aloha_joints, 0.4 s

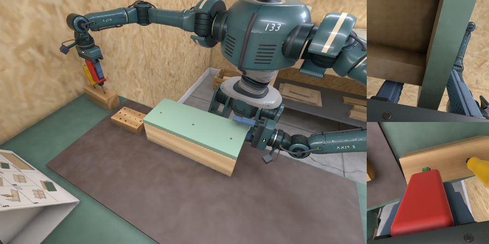R joints 99 80 -96 78 -89 93 -5, 423 -563 1031, 1 -1 -100, 5 -100 1, 42. L joints 62 69 -116 126 32 33 -78, 283 74 971, 17 -99 0, -1 0 100, 51. Torso joints 434. Base. Camera 750 218 1429, -55 -46 -70, -62 78 -2
[1.090, 1.199, -2.020, 2.195, 0.559, 0.571, -1.369, 0.46, 1.735, 1.396, -1.670, 1.361, -1.562, 1.631, -0.084, 0.38, 0.434, 0.000, 0.000, 0.000]

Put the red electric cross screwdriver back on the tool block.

[1.091, 1.198, -2.021, 2.194, 0.560, 0.570, -1.369, 0.07, 1.689, 1.400, -1.684, 1.368, -1.557, 1.571, -0.080, 0.63, 0.434, 0.000, 0.000, 0.000]
